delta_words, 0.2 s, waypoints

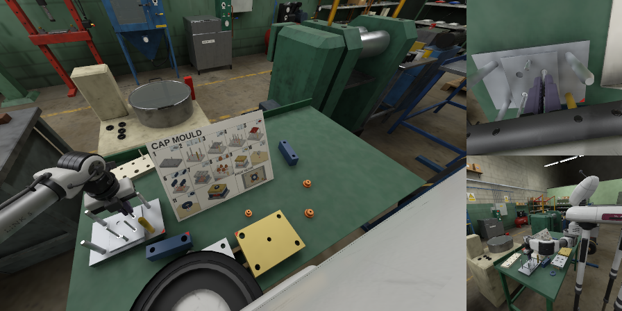R -346 518 242, -1 100 0, 85 1 53, 5. Base. Head -26 47. Camera 606, 0 73 68, 100 0 0

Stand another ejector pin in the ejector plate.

R down 3 open 13 B500500500
